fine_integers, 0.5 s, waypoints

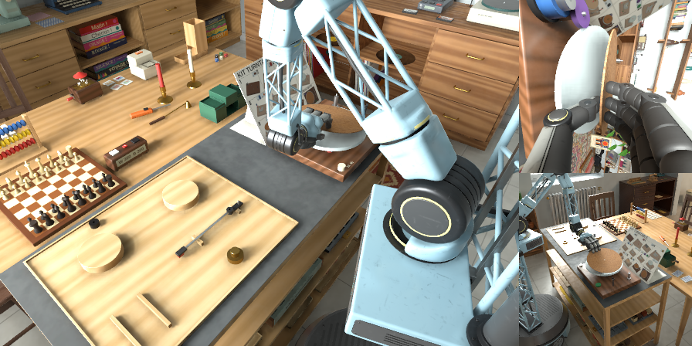R 379 -473 983, -18 -90 -40, -8 -39 92, 0, tips 0 -14 174, 30 7 176, 0 8 177, -30 7 177. Base. Camera 215 576 1709, 26 -70 -67, -94 -34 -1
37855,-47258,98325,19710,-2021,-1302,0,0,-1408,17446,3034,742,17558,0,752,17695,-3034,739,17674,0,0,0

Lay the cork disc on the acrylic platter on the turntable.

37795,-47328,97771,22225,-2280,-1101,0,0,-90,16842,3034,-84,17135,0,-348,17224,-3034,-329,17192,-4,0,0
